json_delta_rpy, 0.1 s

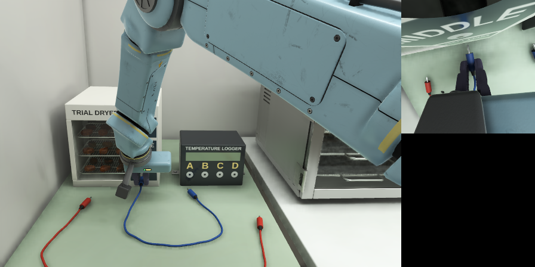R 670 304 42, 45 0 -89, 0 -100 0, 11. Camera -14 233 396, 94 -10 -32, -10 -99 4

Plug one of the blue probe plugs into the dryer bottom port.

{"arm": {"position": {"x": 2.1, "y": -0.5, "z": 0.8}, "grip": 0.00}}
